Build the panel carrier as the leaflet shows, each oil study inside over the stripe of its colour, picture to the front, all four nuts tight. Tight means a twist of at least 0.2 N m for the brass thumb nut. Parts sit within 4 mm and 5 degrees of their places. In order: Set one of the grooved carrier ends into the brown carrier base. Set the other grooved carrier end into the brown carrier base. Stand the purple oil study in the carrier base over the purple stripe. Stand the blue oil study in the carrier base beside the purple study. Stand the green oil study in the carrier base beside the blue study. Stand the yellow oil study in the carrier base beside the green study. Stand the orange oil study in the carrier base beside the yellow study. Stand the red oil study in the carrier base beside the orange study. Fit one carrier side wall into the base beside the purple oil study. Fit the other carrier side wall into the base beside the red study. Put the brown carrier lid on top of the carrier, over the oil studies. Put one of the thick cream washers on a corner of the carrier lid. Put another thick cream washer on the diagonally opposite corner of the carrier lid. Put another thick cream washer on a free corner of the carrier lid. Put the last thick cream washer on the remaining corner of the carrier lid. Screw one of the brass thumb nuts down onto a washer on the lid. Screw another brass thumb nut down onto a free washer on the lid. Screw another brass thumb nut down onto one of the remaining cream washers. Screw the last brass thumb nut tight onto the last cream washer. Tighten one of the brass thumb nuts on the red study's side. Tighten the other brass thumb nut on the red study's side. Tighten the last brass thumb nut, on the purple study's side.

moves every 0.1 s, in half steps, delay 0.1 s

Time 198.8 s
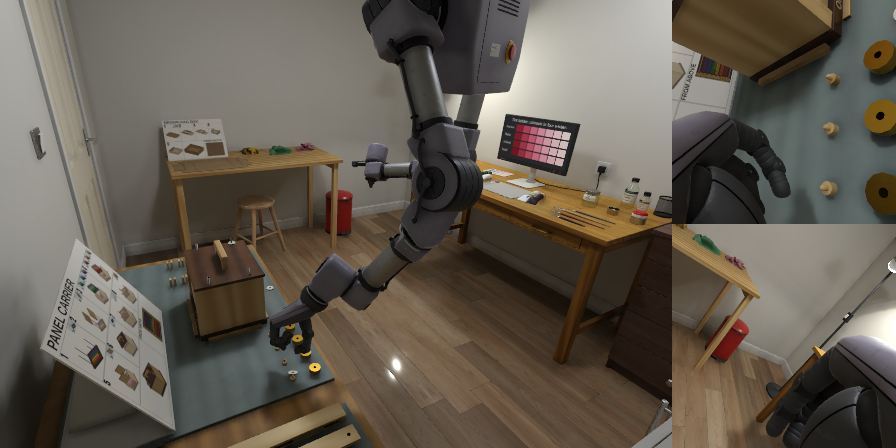C523 R539611618505595532508468594012t515534624i522560625m505561626r489540566l473538560e591561522 L476655414497593463594490467013t516473608i523434610m505456574r489460566l473463560e546545397

L503530494
hold
hold
hold
L500508496499500498500
L500518491498500497500
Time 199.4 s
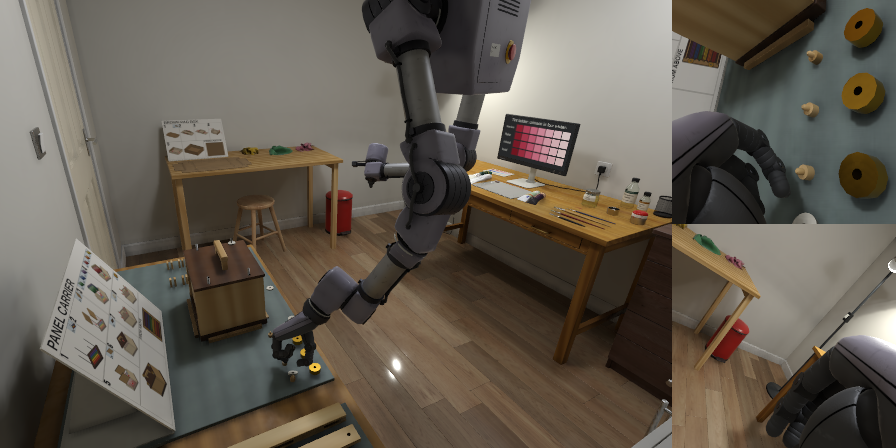C523 R539611618505595532508468594012t515534624i522560625m505561626r489540566l473538560e591561522 L477660412498592461595490470013t516473608i523434610m505456574r489460566l473463560e543549401

L500522491497500495500
L500520491
L500512496499500498500
hold
hold
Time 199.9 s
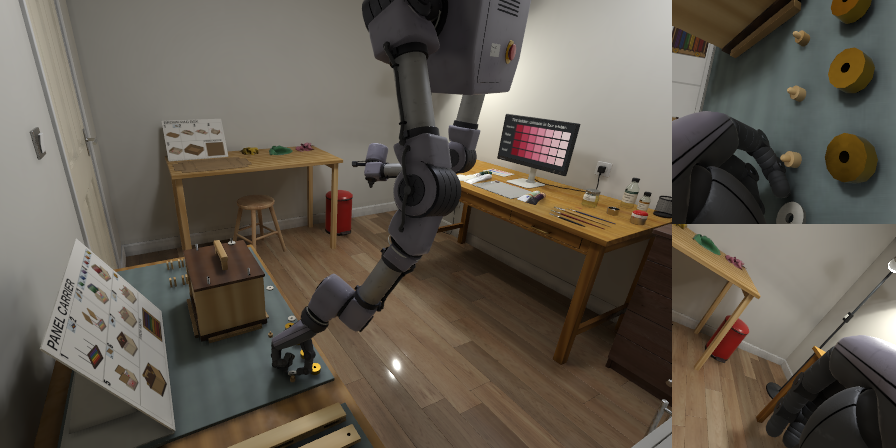C523 R539611618505595532508468594012t515534624i522560625m505561626r489540566l473538560e591561522 L477665410500591460594486470013t516473608i523434610m505456574r489460566l473463560e540550404

Lt500499500i500502500
Lt500496500i500505500
hold
Lt500496500i500505500
Li500505500
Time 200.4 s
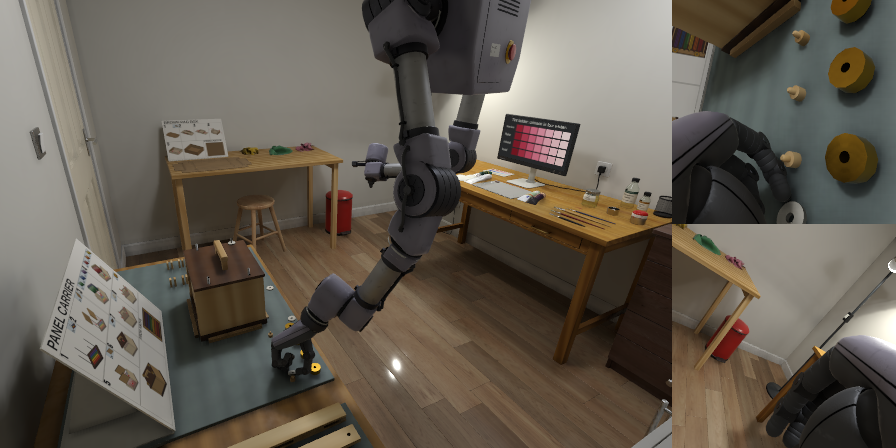C523 R539611618505595532508468594012t515534624i522560625m505561626r489540566l473538560e591561522 L477665410500591460594486470008t516470609i522438610m505456574r489460566l473463560e540550404

Lt500502500i500501500
Lt500499498i500503498r500500499l500500499
Lt501496497i500504497m500500497r500500497l500500498
Lt501494497i500505496l500500497
L500496500i500505497m500500497r500500497
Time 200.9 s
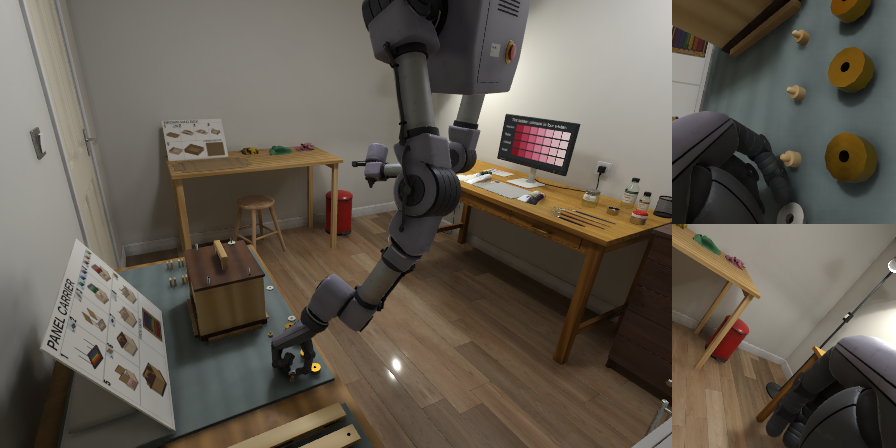C523 R539611618505595532508468594012t515534624i522560625m505561626r489540566l473538560e591561522 L477665410500591460594486470008t516471608i522440609m505456573r489460565l473463559e540550403

L498488501t500493498i499507497m500500497r500500497l500500498
L492470502503500501500m500500497l500500498
L480450509507500501500m500500497r500500497l500500498
L464434518509498500500t501492497m500500497r500499497l500500498
L449426528512498500500
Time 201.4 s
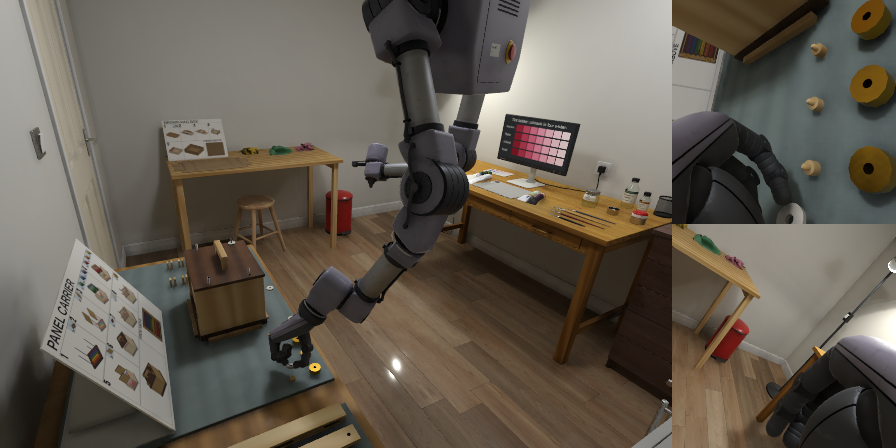C523 R539611618505595532508468594012t515534624i522560625m505561626r489540566l473538560e591561522 L475659411500592462594487469008t515471609i522440609m505456568r489460561l473463555e543548400

L438432537513500499500t502492497m500500497r500499497l500499498
L431438541513500499500
L428444543514498501500m500500497r500499498l500499498
L426444544514498501500
L423442543514498501500
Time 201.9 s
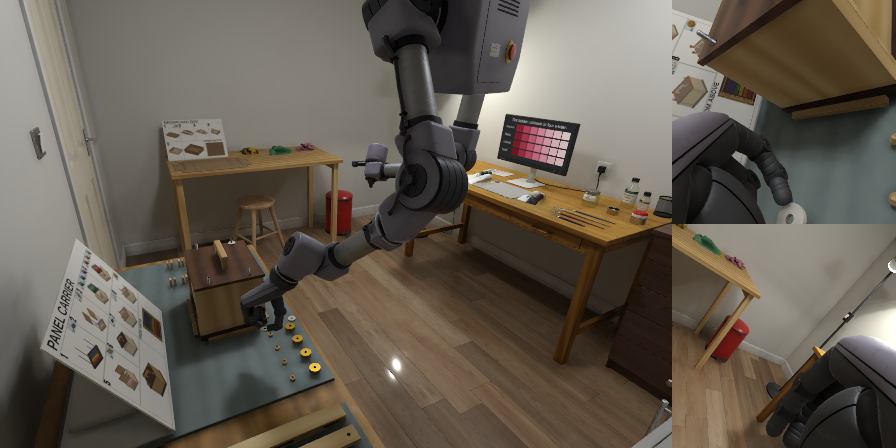C523 R539611618505595532508468594012t515534624i522560625m505561626r489540566l473538560e591561522 L456639423501597476595492469008t515471609i522440609m505456564r488458556l473462552e535544392

L425442542514498501500m500499499r500499500l500499499
L428442540513498502500
L428442540514500501500
L426442544514500501500
L428446540513500499500
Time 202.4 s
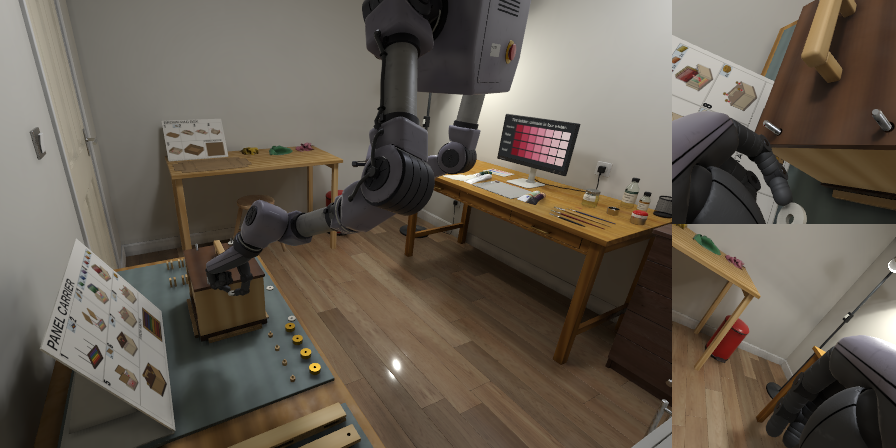C523 R539611618505595532508468594012t515534624i522560625m505561626r489540566l473538560e591561522 L438624434500599488595496469008t515471609i522440609m505455562r488457556l472461551e522542390

L442456535512500500500
L453468526510500501500
L469496518507500501500
L481518511505500502500
L494522506
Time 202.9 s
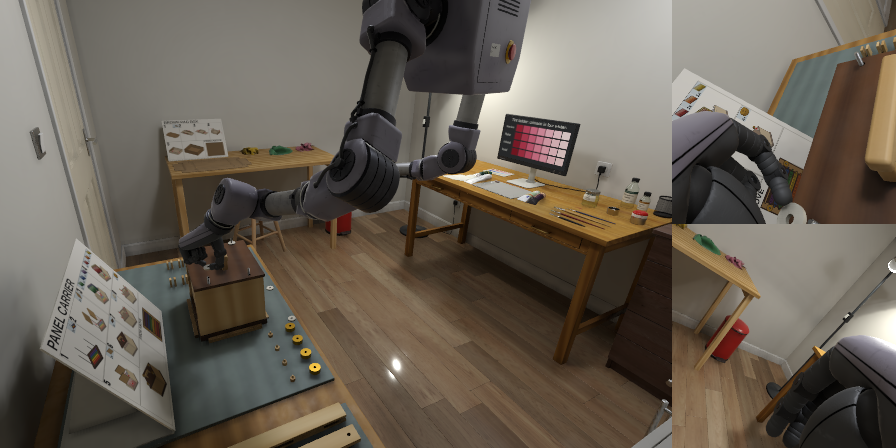C523 R539611618505595532508468594012t515534624i522560625m505561626r489540566l473538560e591561522 L423615443500600498595499469008t515471609i522440609m505455562r488457556l472461551e510542392

L498516501502500499500
L497510499
L499506498
hold
L500502500
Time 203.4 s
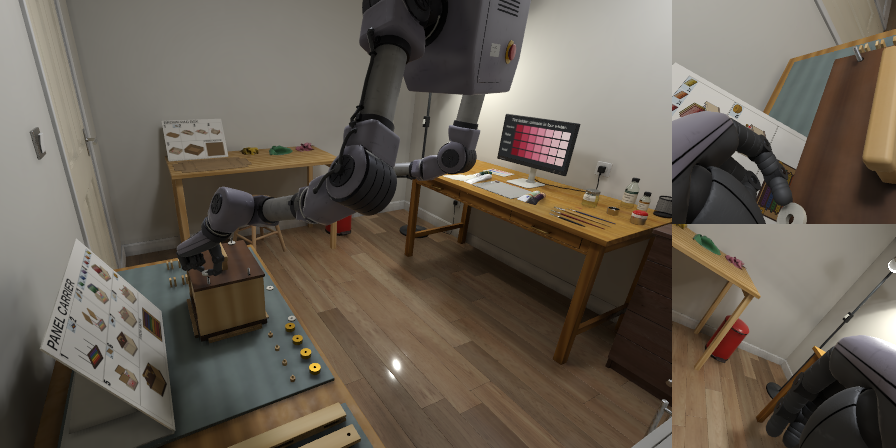C523 R539611618505595532508468594012t515534624i522560625m505561626r489540566l473538560e591561522 L422619444500600500595500469008t515471609i522440609m505455562r488457556l472461551e510544395

hold
hold
hold
L503504501497498504500
L505508502496498505500
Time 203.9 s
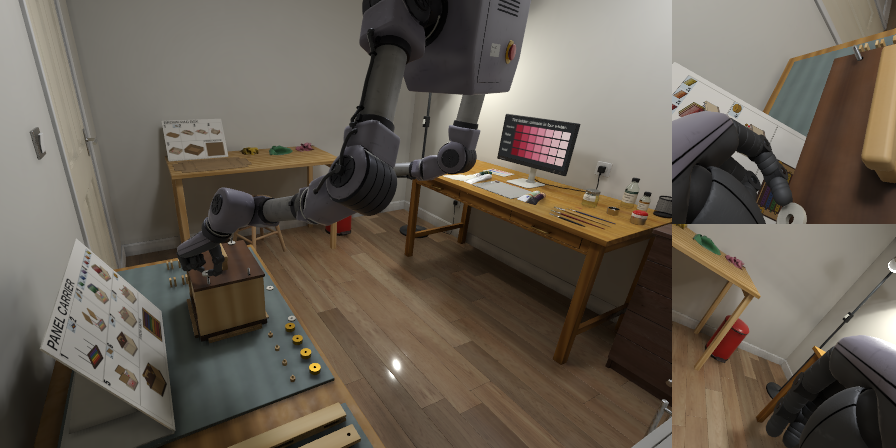C523 R538611618505595532508468594012t515534624i522560625m505561626r489540566l473538560e591561522 L422620444499600499595501470008t515471609i522440609m505455562r488457556l472461551e511545396

L503510501
L499510498
L500510500
L501510502
L500510500
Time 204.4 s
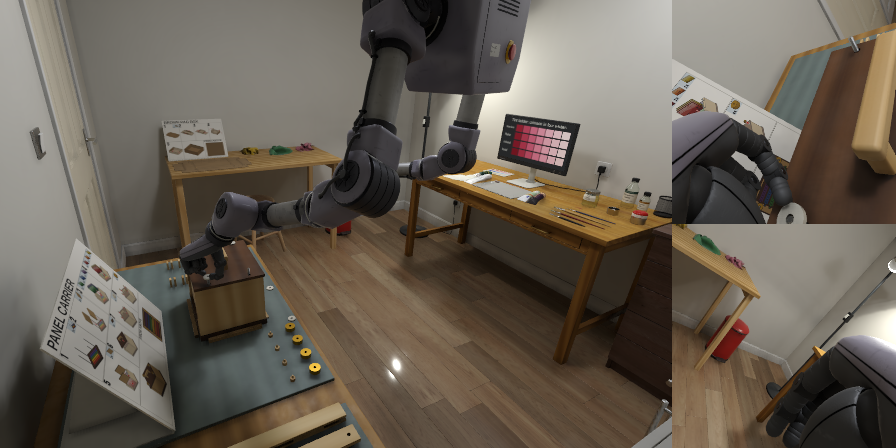C523 R539611618505595532508468594012t515534624i522560625m505561626r489540566l473538560e591561522 L422623444498600498595501470008t515471609i522440610m505455562r488457556l472461551e512547398

L500510500
L500510500
L500510500
L500510500
L500510500
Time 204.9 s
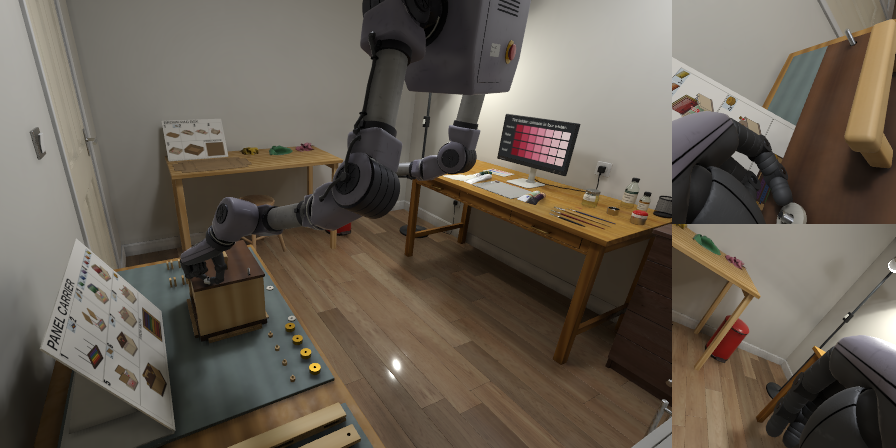C523 R539611618505595532508468594012t515534624i522560625m505561626r489540566l473538560e591561522 L422625444498600498595501470008t515471609i522440610m505455562r488457556l472461551e513548399

L500506500
hold
hold
Lt501496499i500503499
L500498500t501500500i500501500
Lt500501500i500499500
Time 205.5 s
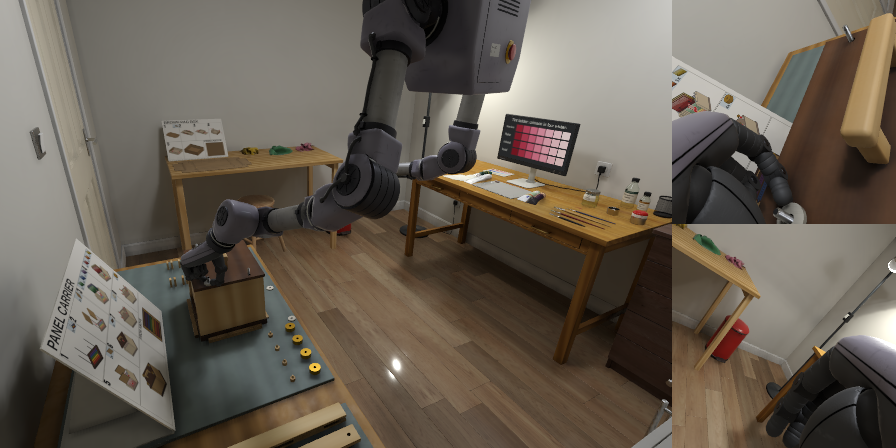C523 R539611618505595532508468594012t515534624i522560625m505561626r489540566l473538560e591561522 L422626444498600498595501470008t516471609i522440610m505455562r488457556l472461551e513548400

L500494500
L504472507498502501500t499502500i500498500
L509448516497502502500t500504500i501495500m500501504r500502504l500501503
L518438536495504503500t500502500i501495500m500502507r500501505l500501504
L529440557495504503500m500502508r500501505l500501505
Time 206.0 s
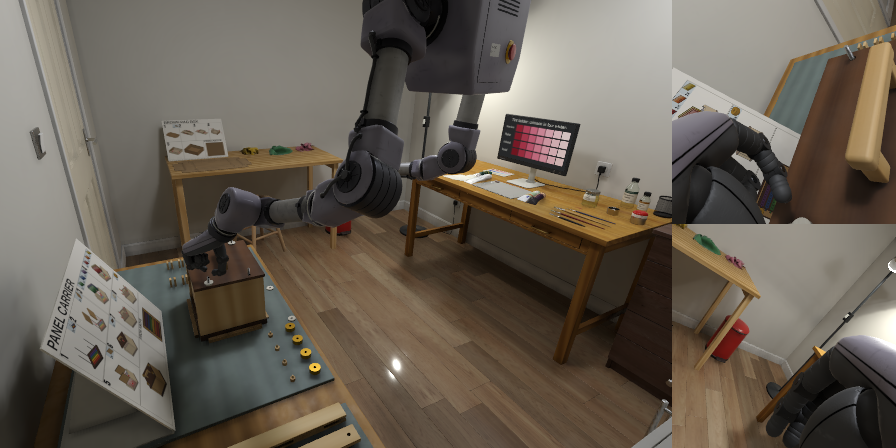C523 R539611618505595532508468594012t515534624i522560625m505561626r489540566l473538560e591561522 L424618446497600496595502469012t515474609i522437610m505456564r488458558l473461552e513547397

L540466576494504501500m500501507r500501505l500501505
L545494589494504501500m500499505r500501505l500501504
L549514596495504503500m500499503r500501504
L550522594493506504500l500500502
L549528592493506504500m500500501l500500501
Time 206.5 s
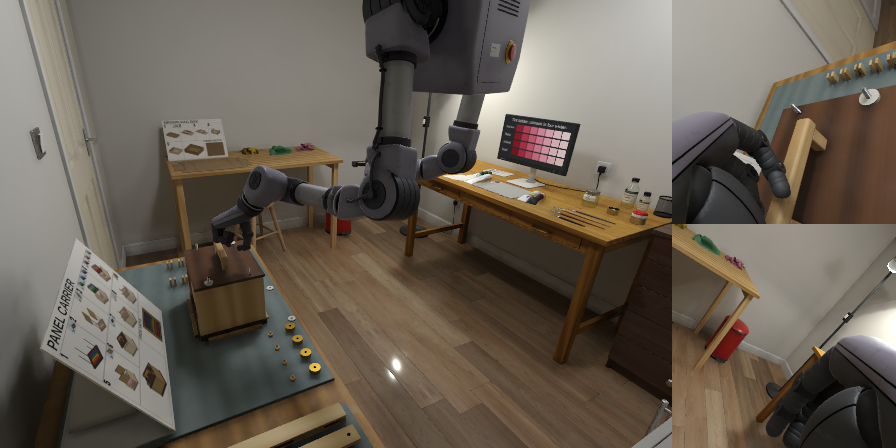C523 R539611618505595532508468594012t515534624i522560625m505561626r489540566l473538560e591561522 L437615471493599490593502464013t515474609i523434610m505456574r489460566l473463559e529559421

L545530589495504503500
L545540589495504503500
L540552581495504503500
L535566572497504502500
L528578562497502502500
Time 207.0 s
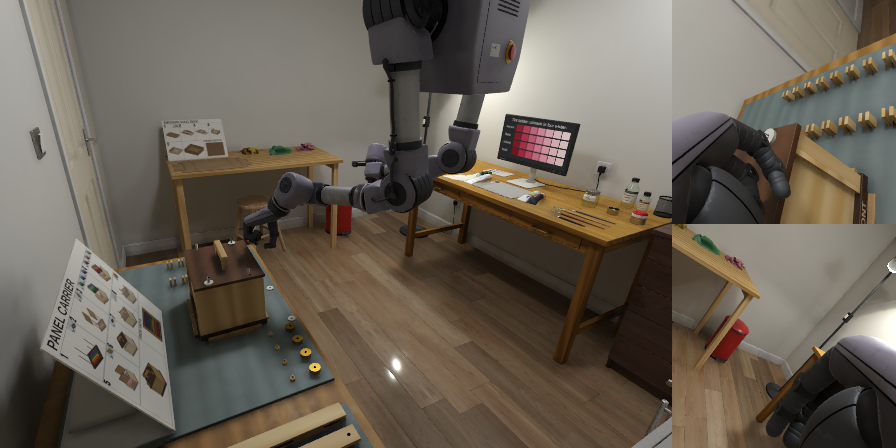C523 R539611618505595532508468594012t515534624i522560625m505561626r489540566l473538560e591561522 L447625492490598485592503461013t515474609i523434610m505456574r489460566l473462559e539561443

L519590547497502502500
L510598534
L500600516501502502500
L493596504
L491582496
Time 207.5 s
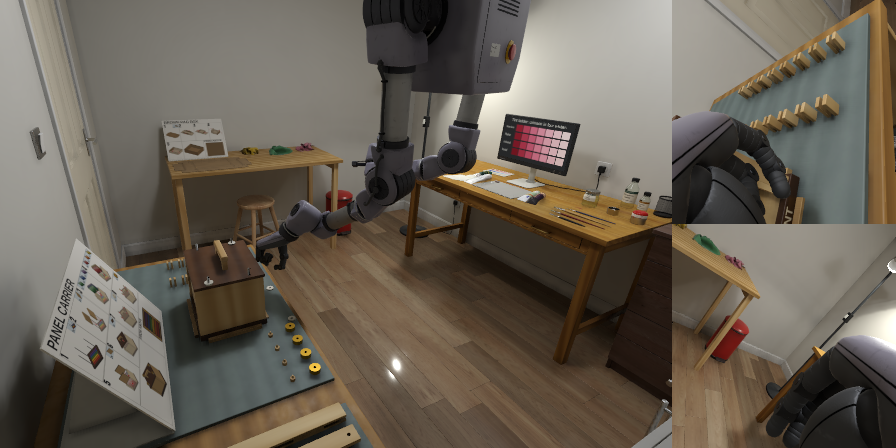C523 R539610618505595532508468594012t515534624i522560625m505561626r489540566l473538560e591561522 L451651502488598483591503459013t515474609i523434610m505456574r489460566l473462559e532561455

L493554495
L497530495
hold
hold
hold
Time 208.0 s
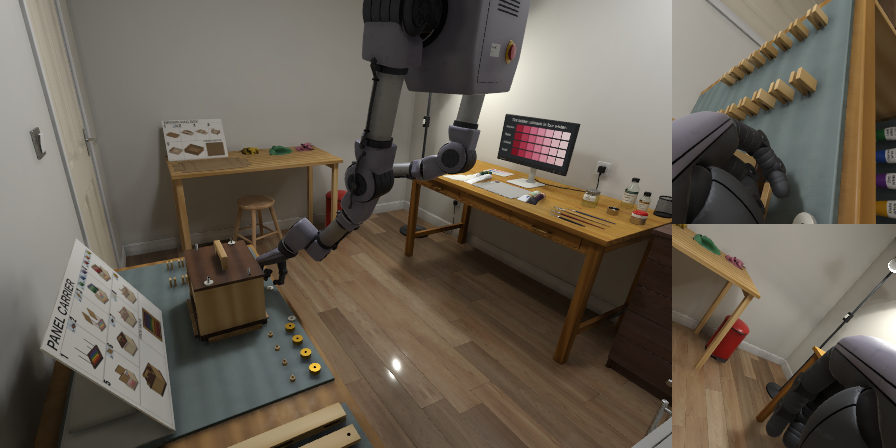C523 R539611618505595532508468594012t515534624i522560625m505561626r489540566l473538560e591561522 L450661502489598483591504459013t515474609i523434610m505456574r489460566l473462559e520561457

L496510497
L495520496
L494522494
L497520495
L500512496
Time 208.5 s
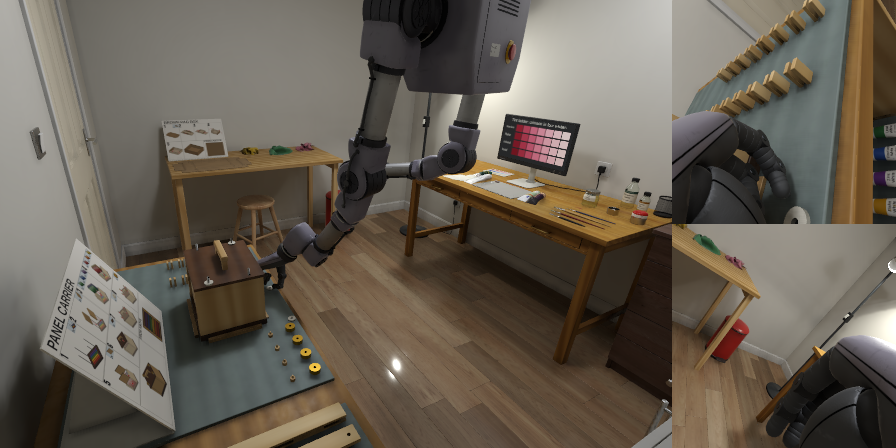C523 R539611618505595532508468594012t515534624i522560625m505561626r489540566l473538560e591561522 L449666500488598483591504459013t515474609i523434610m505456574r489460566l473462559e514560459

L500504500
hold
Lt500498500i500502500
Lt500495500i500505500
hold
Li500505500
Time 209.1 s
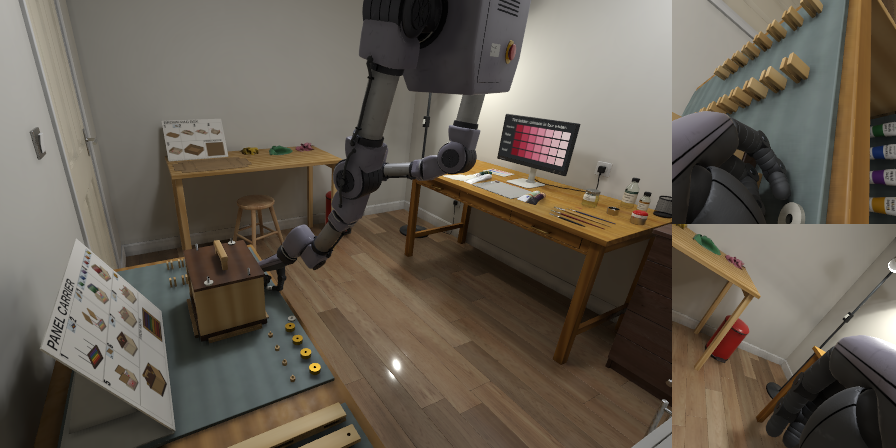C523 R539611618505595532508468594012t515534624i522560625m505561626r489540566l473538560e591561522 L449666500489598483591504459011t515472609i522436610m505456574r489460566l473462559e513560459

Lt500500499i500505500
Li500502499
Lt501498498i500503498m500500498r500500498l500500498
Lt501496498m500500497r500500497
Lt501493498i500505498m500500497l500500497
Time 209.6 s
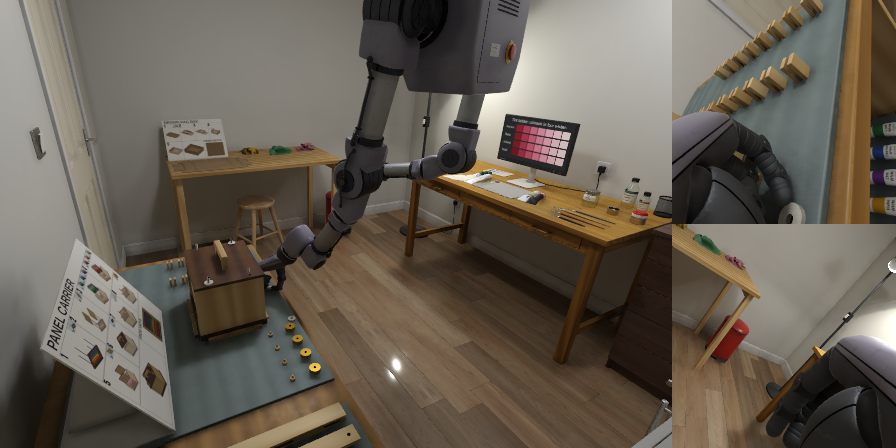C523 R539611618505595532508468594012t515534624i522560625m505561626r489540566l473538560e591561522 L449666500489598483591504459008t515471608i522440610m505456574r489460566l473463559e513560459

L500496500i500506497m500500497r500500497
L500488500t501492498i500507497m500500497r500500497l500500498
L504466503m500500497l500500498
L506440506500498500500m500500497r500500497l500500498
L510416506500496500500m500500497l500500498
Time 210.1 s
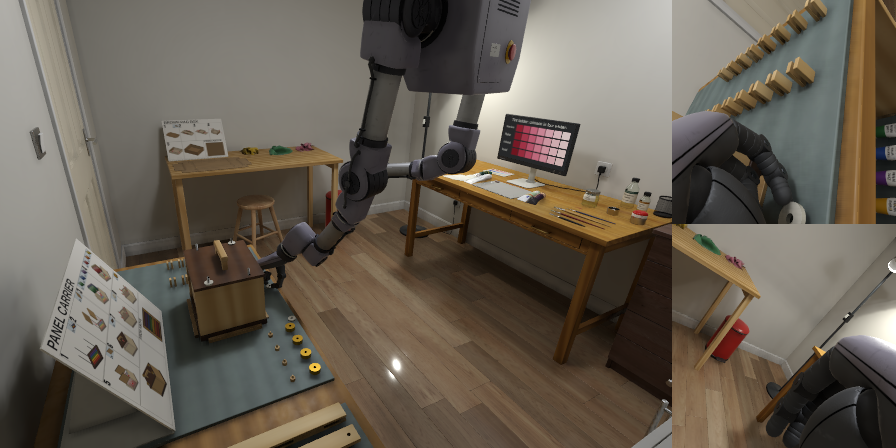C523 R539611618505595532508468594012t515534624i522560625m505561626r489540566l473538560e591561522 L449662501489598484591504459007t516470609i522440610m505456569r489460561l473462556e518561457

L507398505498496501500
L496392500497496499500m500500497r500499498l500499498
L477394497497496499500
L453402490498496501500
L436412483498494501500m500499498r500499498l500499499
